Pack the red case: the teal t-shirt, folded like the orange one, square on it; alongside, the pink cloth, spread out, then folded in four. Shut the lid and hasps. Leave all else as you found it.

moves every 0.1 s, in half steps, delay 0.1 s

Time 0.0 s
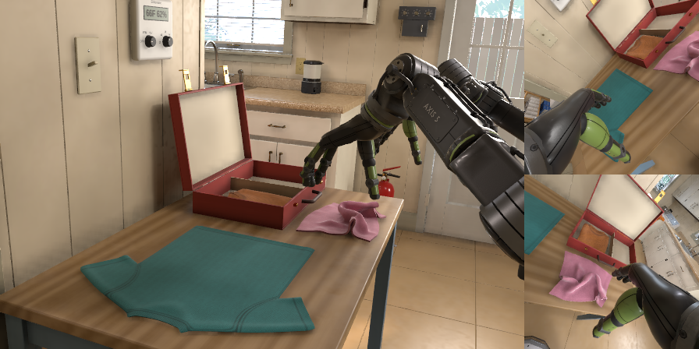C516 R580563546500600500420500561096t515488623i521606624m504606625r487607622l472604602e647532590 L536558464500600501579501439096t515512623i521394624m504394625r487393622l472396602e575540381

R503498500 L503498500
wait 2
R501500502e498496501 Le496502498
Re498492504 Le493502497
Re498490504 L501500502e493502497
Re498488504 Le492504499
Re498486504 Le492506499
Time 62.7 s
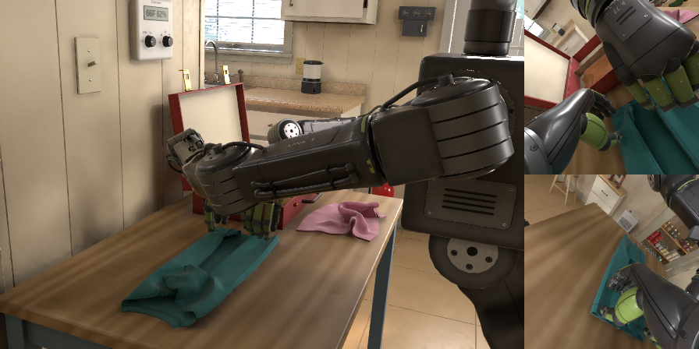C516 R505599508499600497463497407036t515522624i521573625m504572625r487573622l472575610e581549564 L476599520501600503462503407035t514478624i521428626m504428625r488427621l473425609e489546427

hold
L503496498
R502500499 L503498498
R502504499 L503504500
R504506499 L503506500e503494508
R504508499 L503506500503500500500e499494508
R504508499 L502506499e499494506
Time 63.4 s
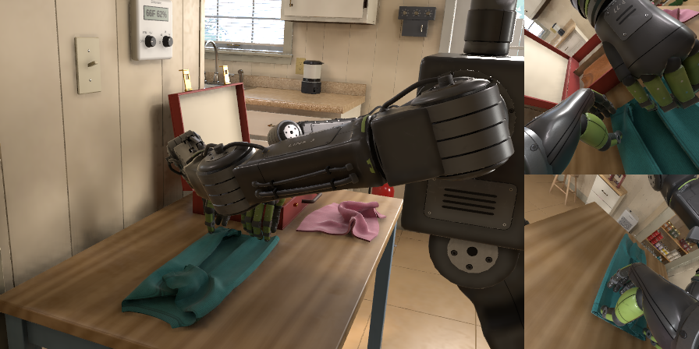C516 R505600509498600497463496407036t515522624i521573625m504572625r487573622l472575610e581549563 L476600521501600503462503407035t514478624i521428626m504428625r488427621l473425609e490546428

R503508498 L502508499e501496509
R503508498 L500506497e502496506
R500508497 L502506496e500498507
R500508497 L500506497
R500508497 L500508497
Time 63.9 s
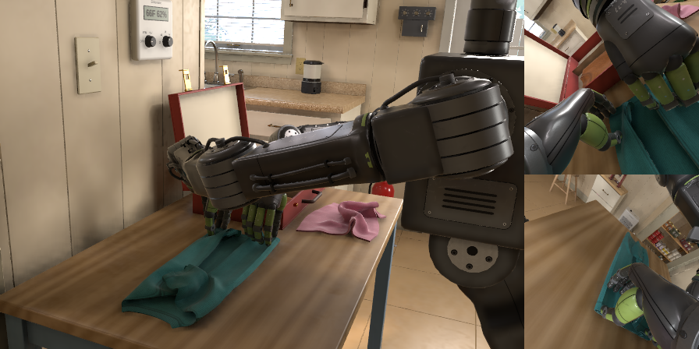C516 R505603509498600497463496407036t515522624i521573625m504572625r487573622l472575610e581550563 L476603521501600504462504407035t514478624i521428626m504428625r488427621l473425609e489545428

R502508499 L503508498
R502508499 L502508496
R500508497 L502508496
R500508497 L500508497
R502496499 L500498497t501501500
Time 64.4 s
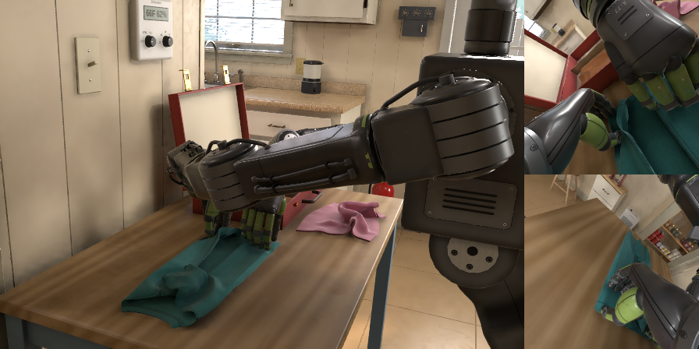C516 R505605509498600497462497407036t515522624i521573625m504572625r487573622l472575610e581551563 L476605521501600504462504407035t514478624i521428626m504428625r488427621l473425609e490546428

R502496499 Li500499500
Lt501501501
Rt500499501
Rt500499501
L502498496
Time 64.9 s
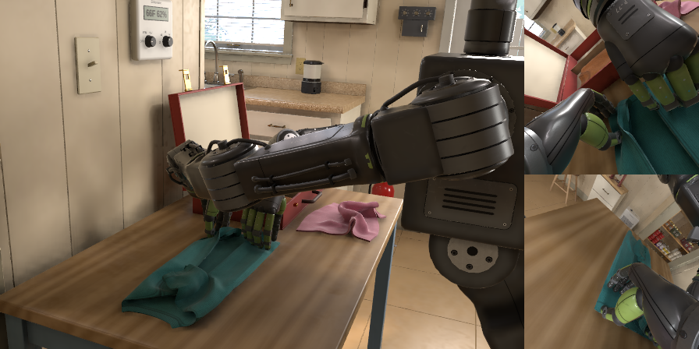C516 R505605509498600497463497407036t515522624i521573625m504572625r487573622l472575610e581551563 L476605521501600504462504407036t515479625i521428626m504428625r488427621l473425609e490546429

hold
L502500496
R500502497 L502502496t500501500
hold
L502504496
R500504497
hold
Rt500499499 L500506497
Lt501502500
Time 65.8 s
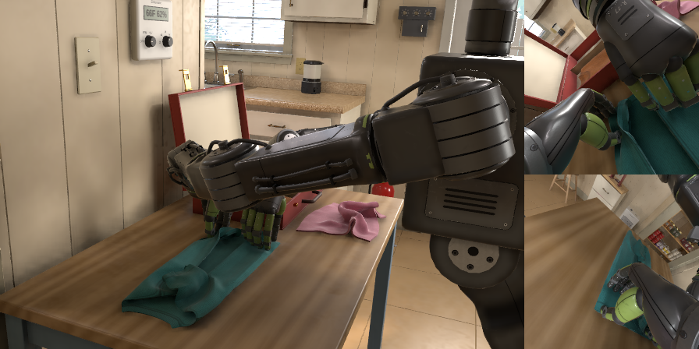C516 R505605509498600497462497407036t515521625i521573625m504572625r487573622l472575610e581551563 L476605521501600504462504407035t515478625i521428626m504428625r488427621l473425609e490546429

Rt500504499i500499500m500499500r500495500l500494500 L502504496t500496499i500503499m500501500r500506500l500506500
R501504494t501510499i500496500m500498500 L501504494t501489498i500506499m500502499
R500504493t501516497i499493499m500496499 L500504493t501483496i500509498m500504499
R500502493t501517497i499493499m500496499r500498500 L500504493t501484496
R500502493t501513497i500493498m500496499r500498500l501498500 L500504493i500506499m500504500r500502500l500502500
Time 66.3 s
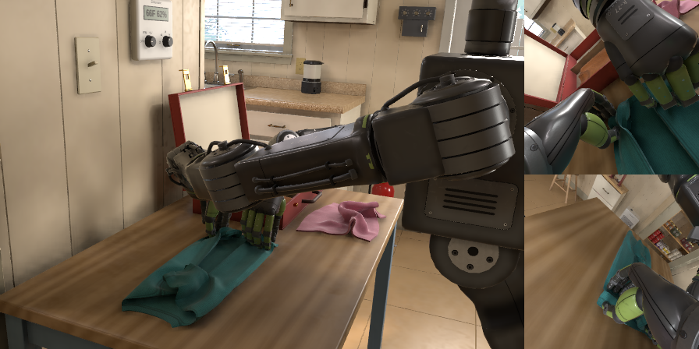C516 R505606508498600497462497407021t516532622i521568625m504569625r487568621l472569610e581551562 L476606521501600504462504407019t516466622i521434624m504431624r488433621l473431609e490546428

R500502493i500495499m500496499r500497500l501497500 L501502492t501494499i500504500m500503500r500503500l500503500
R500502493t500505499i500495499m500496500r500496500l500496500 L500504490i500504500m500503500l500503500
R500502493m500497500 L499504491t500496500i500504500m500503500r500503500l500503500
R500502493t500504499i500496499m500497500r500497500l500498500 L499506491i500505499m500503499r500503500l500503500
R500504493t500504499i500496500m500497500r500497500l500498500 L499506491t500496499m500503500r500503500l500503500
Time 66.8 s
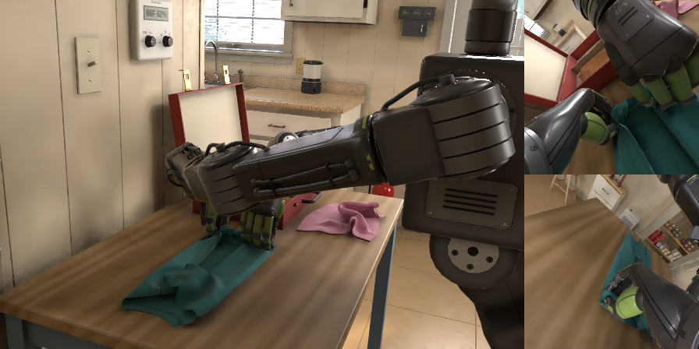C516 R505606507498600497462496407006t516541621i521562624m504564624r487563621l472565610e580552562 L476606520501600504462505407005t516458620i521439624m504436624r488437621l473435609e490547427

R500504493500500500500t500505499i500496500 L499506491i500504499m500503500r500503500l500503500
R500504493m500498500r500498500l500498500 L497506490t500496499
R500504493t501507498i500496499m500497500r500498500l500497500 L497506490i499504499m500502500r500502500l500502500
R499504491i500496499r500498500 L497506490i499505499m500502500
R499504491t501508498r500498500 L497506490t500496499r500502500l500502500
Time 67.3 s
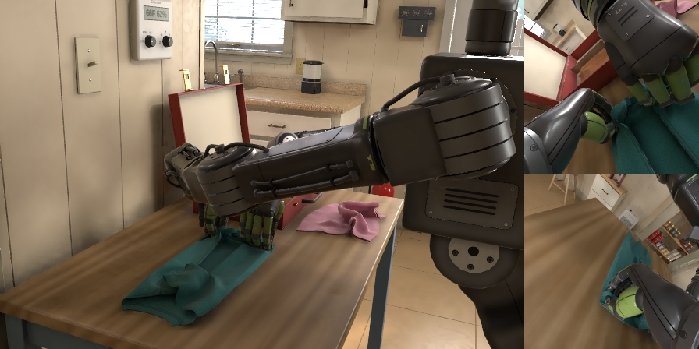C516 R504606506498600496462496407004t516541622i521559624m504560624r488560621l472562610e580552562 L475606519501600505462505407002t516456620i521441624m504439624r488441621l473439609e489547426

R500504493t501508497i500495499m500498500l500498500 L497506490m500502500
R501504494t501509497r500499500 Li500506499m500502500
R501504494m500497500r500499500 Lt501495499m500503500r500501500l500501500
Ri500495499r500498500 Lt501495498l500501500
Rl500499500 L499508491t501494497i500507498m500503499r500502500l500502500
R502502496t501510496i499494498 Lt501493497m500503499
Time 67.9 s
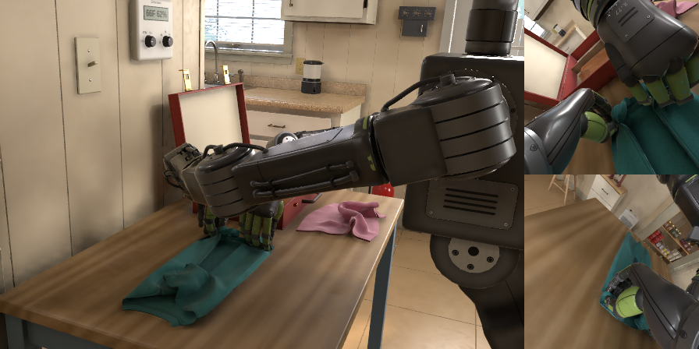C516 R504606505498600497462496407003t516541622i521559624m504558624r488557622l472559610e579552561 L475606518501600505462505407000t516456621i521441624m504441624r488443621l473441609e489547425

Rm500497499r500499500 L500506493
R502504496
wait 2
R501492494505500496500l501499500 L499496491500502500500
R500480493511500495500 L496484488502502499500
R497470492514500495500 L496474488505500496500r500501500l500501500
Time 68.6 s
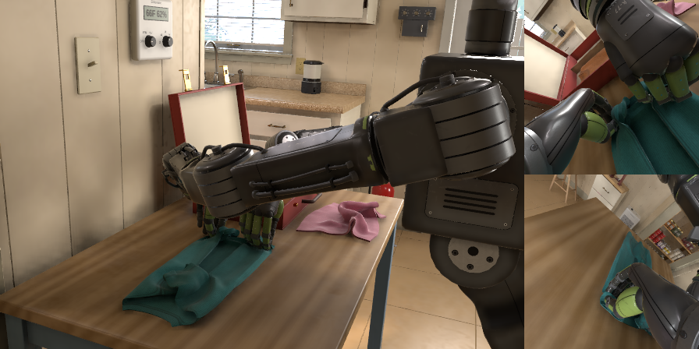C516 R504605505500600499462499407002t516541622i520559624m504558624r488556622l472558610e578552562 L475605517502600505462505408000t516456621i521442624m504443624r488445621l473443609e488547425

R499466491514500495500 L497466490506500498500i500507498
R499464491513500493500 L499464488508500497500
R499462491513500493500 L498464487508500497500m500501500
R497462485514500495500 L495464484509500496500t500492498
R494462482512500496500 L494460482511500495500i499507498
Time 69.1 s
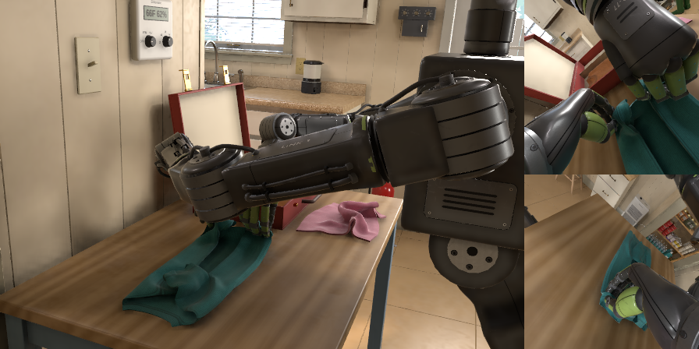C516 R503596504505599511463512408002t516541622i520559624m504558625r488556622l473557610e572548561 L474597515504599511462512408000t516456621i521443625m504444624r488445621l473443609e485546418

R492460479511500495500 L495460479511500495500m500501500r500501500l500501500
R491460474511500495500 L494462477511500495500t501492497i499509497m500502500
R490462473512500496500 L493464473511500495500r500502500l500502500
R490466473510500497500 L492466471511500495500t502492497e490496465
R489468468509500496500 L491466470510500497500
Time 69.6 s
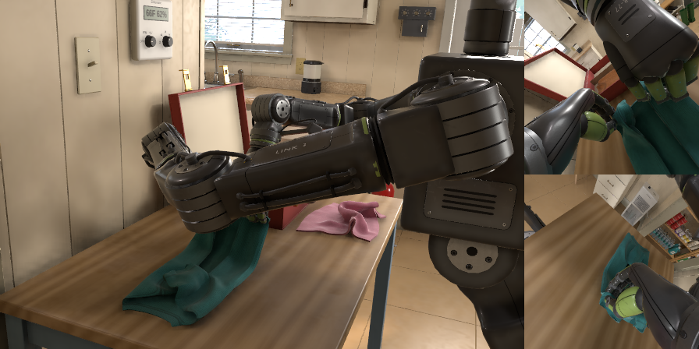C516 R501586498509597522463524410002t516541622i520559624m504558625r488556622l473557610e561544558 L471586509509597521463523410000t515455622i521443625m504446624r488447621l473445609e482546409

R488468467511500495500 L489468468510500497500m500501500
R487468465510500497500 L490470465511500495500t502492497i499509497
R487470462510500497500 L489472464511500495500
R486474461509500496500 L487474462509500496500r500501500l500501500
R486478461509500496500 L486478461508500497500t502491497i500510497
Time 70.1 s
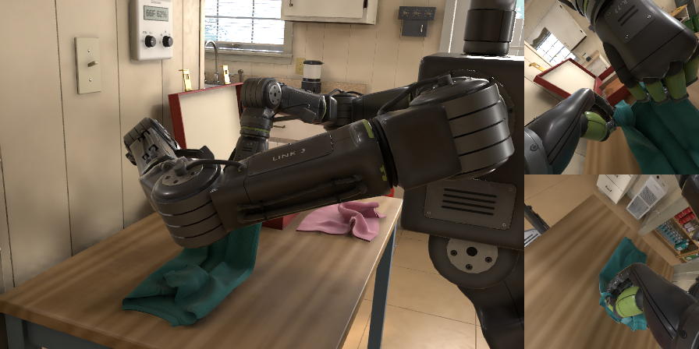C516 R497578489513594531465534413002t516541622i520559624m504558625r488556622l473557610e548540552 L468578501512594531464533413000t515455622i520443625m504446624r488448621l473446609e480546398

R486482463508500497500 L487482462506500495500
R486484463506500498500t501510497 L487484462505500496500
R487486462504500499500e465482469 L489486464506500498500t502490496m500502499r500501500l500501500
R487488462504500499500 L487488462504500499500i499510496
R487490465504500499500t501511496i500493498r500499500 L489490464503502498500
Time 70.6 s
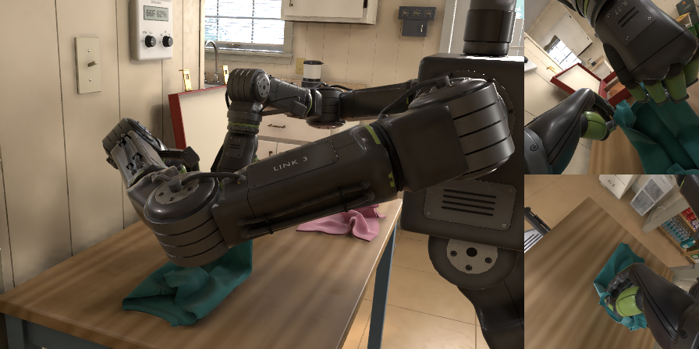C516 R493574479515592537466540415002t516542622i520559624m504558625r488556622l473557610e537535543 L464574491515592537465539415000t515454622i521443626m504447624r488449621l473447609e480548389

R487490465504500499500m500496499 L488490467503502498500e502496479
R488492467l500499500 L488492467503500498500e501496477
R491494470502500499500i500492498 L489492471504500499500e502498479
R497498482r500499500 L495496484e503502490
R501496494 L501498494
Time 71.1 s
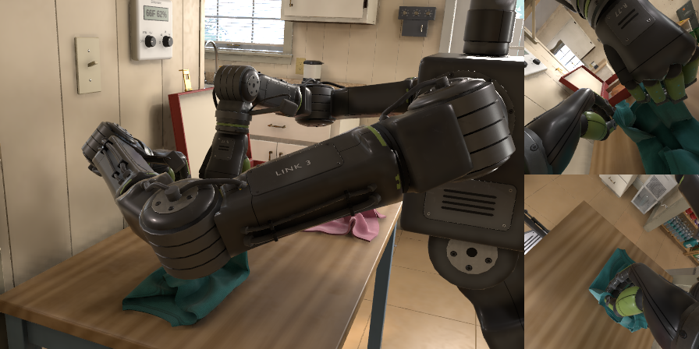C516 R490572470517590540466544416001t516542623i521559625m503558625r488555622l473556610e530533534 L460572482516590540465543417000t515454622i521443625m504447624r488449621l473447609e481547382

R501498502i500492497m501496498l500499500
Rt501512495
hold
hold
R504498502 L504496502
R505498504
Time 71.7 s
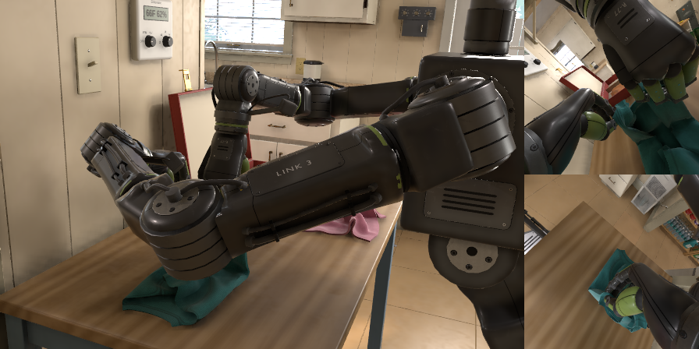C516 R489572470517590540466543416001t516542623i521558625m504558625r488554622l473555610e529533533 L460573482516590540465543417000t515454622i521443625m504447624r488449621l473447609e481548381

hold
hold
hold
R499500491504500499500 L500500493
R494500482506500498500 L495502484502498499500
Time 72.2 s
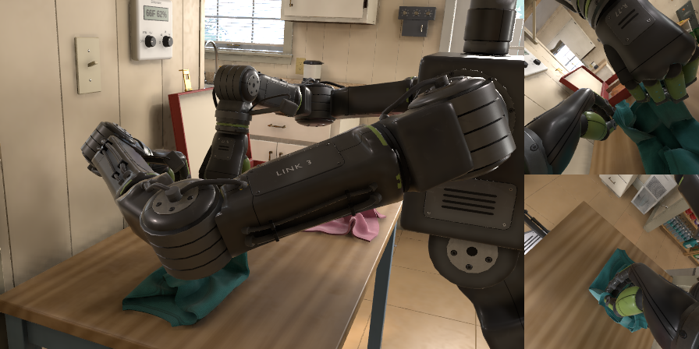C516 R490572471517590540466543416001t516542623i521558625m504558625r488554622l473555610e530533533 L460572482516590540465543417000t515454622i521443625m504447624r488449621l473447609e481548381

R492502476506500498500 L494502477503498498500
R494506475506500498500 L494504475
R494506475508500497500 L494506475503500500500
R491506474508500497500 L492506476503500500500
R490508473507500500500 L492508476503500498500
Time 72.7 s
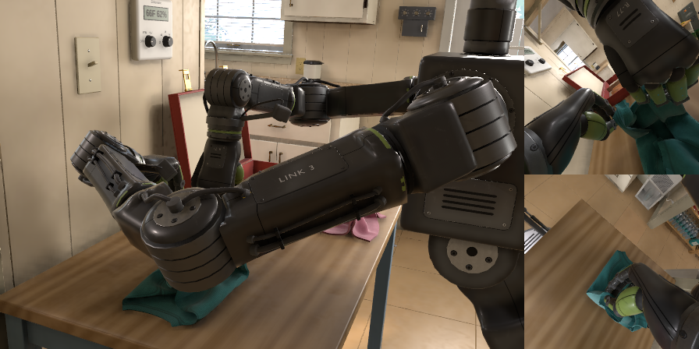C516 R487573465519587546467549419001t516542623i521558625m504558625r488554622l473555610e525531525 L458574476517589542466545417000t515454622i521443625m504447624r488449621l473447609e482549377

R490510473507500500500 L493508473
R491512474 L492512471
R493514473 L493514473
R492518471e490494473 L493516473
R492518471e490482475 L492518471
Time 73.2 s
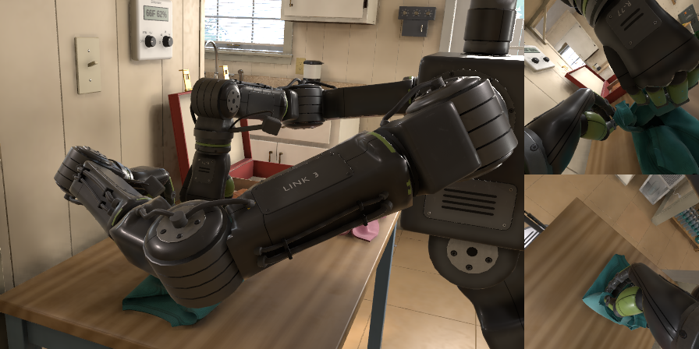C516 R484577457520584550468554422001t516542623i521558625m504558625r488554622l473555610e521532516 L455578469518588543467547418000t515454622i521443625m504447624r488449621l473447609e484551373

R491518474e490486473 L490520473
R491520474e493496473 L492520476
R492520476 L494518477
R493520480 L494520477
R493520480 L494518477
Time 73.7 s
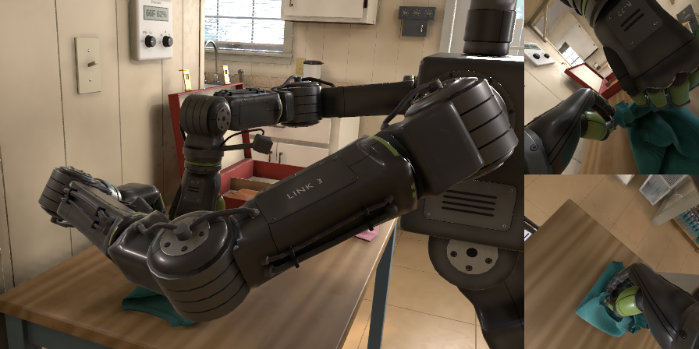C516 R481583450520584550468554422001t516542623i521558625m504558625r488554622l473555610e519529509 L452584462518588543467547418000t515454622i521443625m504447624r488449621l473447609e485553370

R496520481 L495518479e502500496
R497518482 L497518482e502500496
R497516485 L497516485e502502499
R497516485 L498518487
R496514488 L499514488
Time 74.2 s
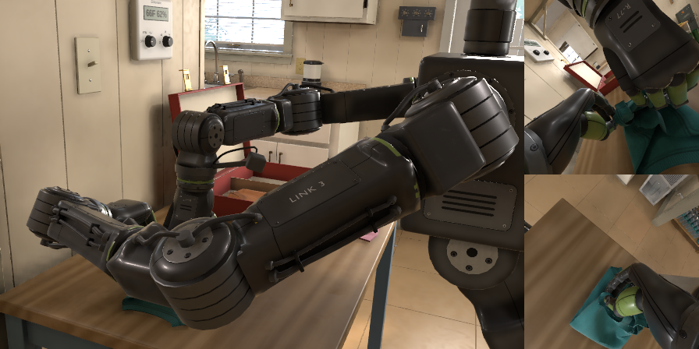C516 R479589444520584550468554422001t516542623i521558625m504558625r488554622l473555610e518532502 L450589456518588543467547418000t515454622i521443625m504447624r488449621l473447609e486554368

R500508493 L500508493
R503502500
hold
hold
hold
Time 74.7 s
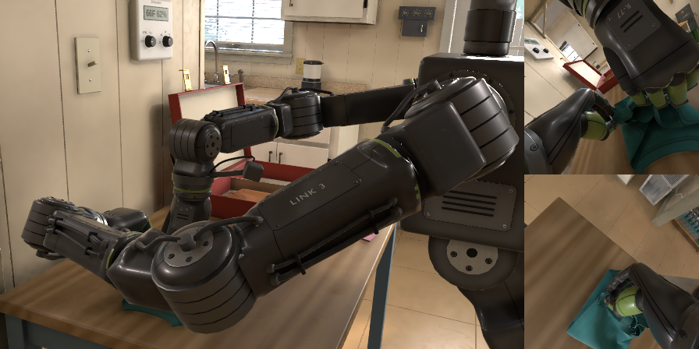C516 R478591443520585550468553422001t516542623i521558625m504558625r488554622l473555610e518533500 L449592454518588543467547418000t515454622i521443625m504447624r488449621l473447609e487555368

hold
R502502496 L500502497
R503508490 L498506494
R503510488499500498500 L497508492501500502500
R502510486 L494510492
R503512488 L494510492
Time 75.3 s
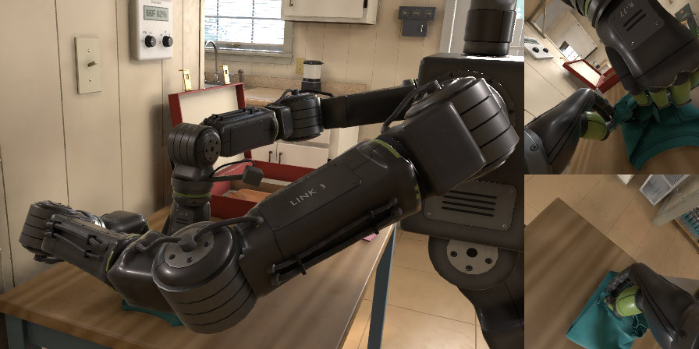C516 R478593441520585549468553422001t516542623i521558625m504558625r488554622l473555610e518534498 L448593453518588543467547418000t515454622i521443625m504447624r488449621l473447609e487555368

R505514489 L497510492
R503512490 L498510494
R504508492 L498508494500500500500
R505504496 L499504496
hold
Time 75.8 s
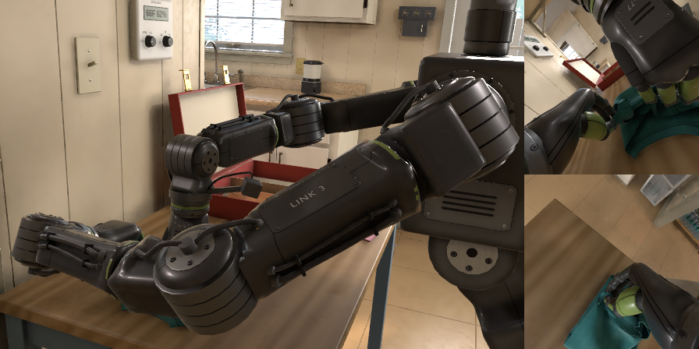C516 R478596437521585549468553422001t516542623i521558625m504558625r488554622l473555610e518536495 L446596451518588544467547418000t515454622i521443625m504447624r488449621l473447609e487556369

hold
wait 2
R503496500t501511496i499493498 L503496500t502491496
R502494499t500510496 L502494499t502496498i499507498m500499500r500498500l500498500
R500494497t500506498i500495498m500498499r500501500l500502500 L500492497t501505501i500502499m500496501r500493500l499494500
R500494497t499496500i500501499m500503500r500506500l500506500 Lt500513503i500496500m500492502r500489500l500491500
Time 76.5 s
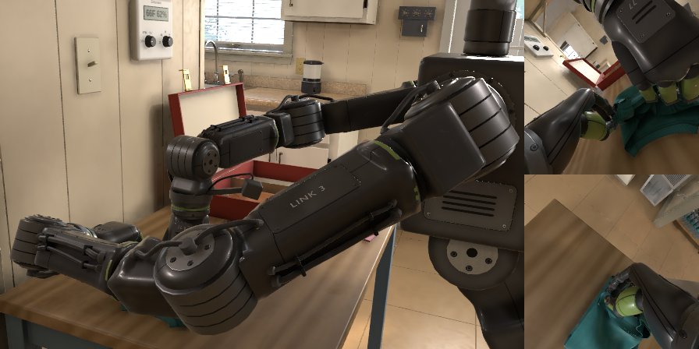C516 R478596437521585549468553422001t516542623i521558625m504557625r488554622l473555610e518536495 L446597450518588544467547418000t515455622i521443625m504447624r488449621l473447609e487556369

R502494499t499490501i500504500m500505500r500509500l500505499 L503494498t501514502i500494500m500492501
R502494499t499488502i500506501m500506501r500509500l501506499 L503492498t500511501i500493500r500493500l500493500
R503492498t500489501i500507501m500506500r500507500l500508500 L502492499t500507500i500494500m500494500r500494500l500492500
R503492498t500492501i500506501m500506501r500506500l500509500 L502494499t500505500i500495500m500495500r500494500l500493500
R502494499t500495500i500505500m500505500r500505500l499507500 L502494499t500505500i500495500m500494500r500495500l500494500
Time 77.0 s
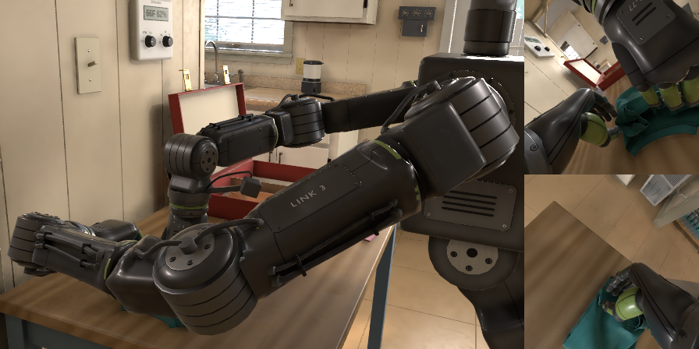C516 R478595436521585549468553422019t515530624i521564625m504564625r488564621l473564609e518536494 L446595450517588544467547418019t515470624i521436625m504437625r488436621l472435609e487555368

R500494497t500495500i500505500m500505500r500505500l500506500 L503494498t500506500i500495500m500495500r500495500l500495500
R500494497i500504500m500504500r500504500l500505500 L502492496i500496500m500495500r500495500l500495500
R502494499t500496500i500504500m500504500r500505500l500505500 Lt500506500i500495500m500495500r500495500l500494500
R502494499t500496500i500504500m500504500r500504500l500504500 L502492499i500496500m500496500r500496500
R502494499r500503500
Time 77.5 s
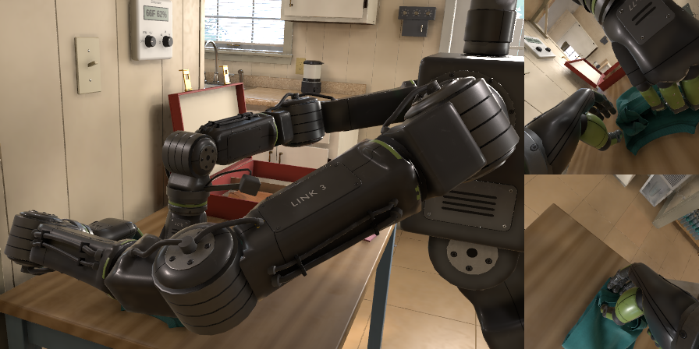C516 R477594435521585549468553422034t515523624i521571626m504571625r487572622l473574609e518535493 L445594449517588544467547418034t515478624i521429625m504428625r488428621l473426609e487555368

L502494499
R503496500
hold
hold
R503492500498500501500 L503492500
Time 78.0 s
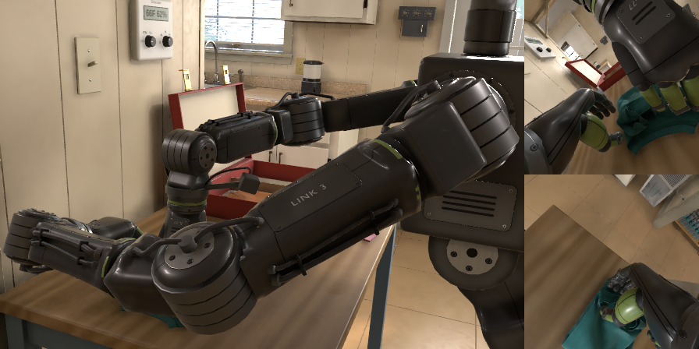C516 R477594435521585549468553422040t515520624i521574625m504574625r487575622l473576609e518535492 L445594448518588544467547418039t515480624i521426625m504426625r488425621l472423609e487555368

R503484500497500502500 L503486500498500501500
R503480500497500502500 L502480499497500502500
R503478500497500502500 L502478499
R503476500495500504500 L503478500496500501500
R503472500494500502500 L503478500496500501500
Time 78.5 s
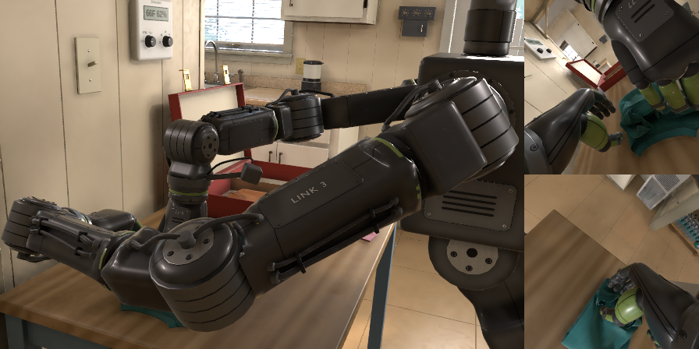C516 R477590435519586547467550420040t515520624i521574625m504574625r487575622l473576609e518534494 L445590448517589542466545417039t515480624i521426625m504426625r488425621l472423609e487553366

R501472502494502502500 L503478500496500501500
R504472505494504505500e498486518 L504478502495500504500
R510468510490510507500e500486534 L505478504492500503500
R518466519489516508500e502478550 L505478504492500503500
R525464531489520508500e508468569 L507476507492500503500
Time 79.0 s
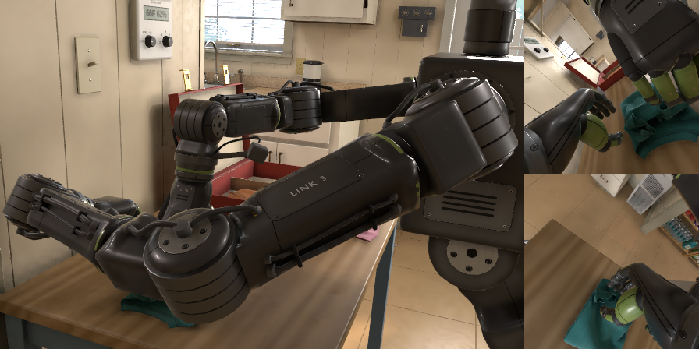C516 R478582435517590539461543419040t515520624i521574625m504574625r487575622l473576609e517531500 L445585448515592537466540415039t515480624i521426625m504426625r488425621l472423609e485550365

R533464543487520507500 L510478507492500503500e493482497
R543464553487520507500 L513476508492500503500
R547464562487520507500 L515476511492500503500
R549464568487522509500 L517482513491500504500
R550466572487522509500 L514482512491500504500
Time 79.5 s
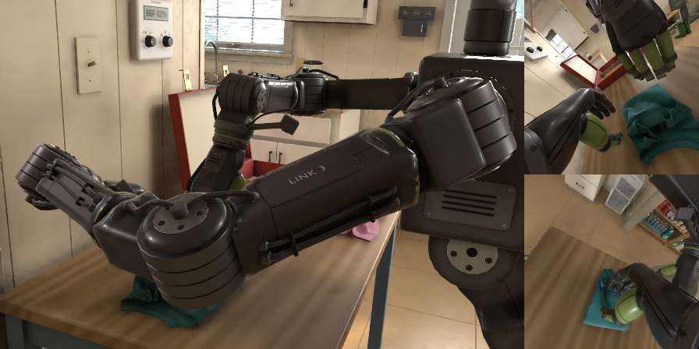C516 R488573449516596525442529424040t515520624i521574625m504574625r487575622l473576609e523526523 L448579450512595530464532412039t515480624i521426625m504426625r488425621l472423609e484546364

R550472575487522507500e558516587 L515486511491500504500
R545476576487522507500e564516582 L517490513491500504500t500501500i500499500m500499500r500499500l500499500
R540480575490522507500 L517494513492500503500
R534484571495522506500 L518496514494500502500i500499500m500499500r500499500l500499500
R532484571496524505500 L518496514492500503500t500501500
